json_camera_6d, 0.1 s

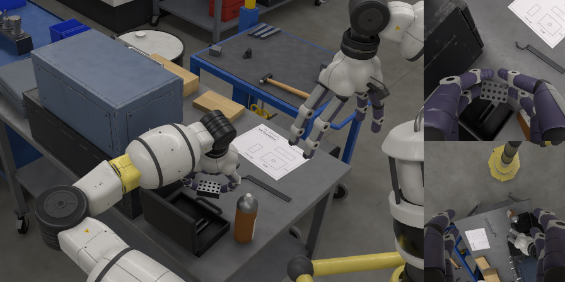R 327 -25 1307, -5 78 63, -86 28 -43, 202, tips 29 -117 235, 29 116 235, -29 116 235, -29 -116 235. L -7 128 1672, -6 47 88, 100 9 2, 8, tips 29 20 228, 29 -13 226, -29 -47 234, -29 49 234. Camera 1269, 5 -78 -63
{"right": {"position": [0.327, -0.025, 1.307], "rotation": [0.509, 0.561, -0.653, -0.859, 0.285, -0.426], "gripper": 0.202, "thumb": [0.029, -0.117, 0.235], "index": [0.029, 0.116, 0.235], "middle": [-0.029, 0.116, 0.235], "ring": [-0.029, -0.116, 0.235]}, "left": {"position": [-0.007, 0.128, 1.672], "rotation": [0.072, -0.878, 0.474, 0.995, 0.093, 0.021], "gripper": 0.008, "thumb": [0.029, 0.020, 0.228], "index": [0.029, -0.013, 0.226], "middle": [-0.029, -0.047, 0.234], "ring": [-0.029, 0.049, 0.234]}}

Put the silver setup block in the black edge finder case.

{"right": {"position": [0.327, -0.024, 1.307], "rotation": [0.509, 0.560, -0.654, -0.859, 0.288, -0.423], "gripper": 0.202, "thumb": [0.029, -0.117, 0.235], "index": [0.029, 0.116, 0.235], "middle": [-0.029, 0.116, 0.235], "ring": [-0.029, -0.116, 0.235]}, "left": {"position": [-0.051, 0.149, 1.659], "rotation": [0.024, -0.867, 0.497, 0.996, 0.063, 0.062], "gripper": 0.008, "thumb": [0.029, 0.020, 0.228], "index": [0.029, -0.013, 0.226], "middle": [-0.029, -0.013, 0.225], "ring": [-0.029, 0.015, 0.225]}}
